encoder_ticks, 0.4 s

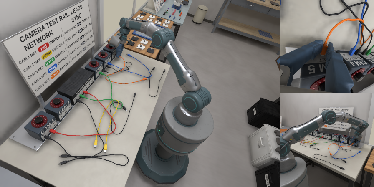R joints 54 58 51 20 82 -37, 500 -513 49, 17 34 -93, 35 86 38, 13. Torso joints 56. Base. Camera 504 561 842, -16 -65 -74, -98 5 17
2666,2705,2631,2272,2980,1632,13,56,0,0,2048

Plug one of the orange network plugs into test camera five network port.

2664,2715,2610,2275,2982,1635,0,56,0,0,2048
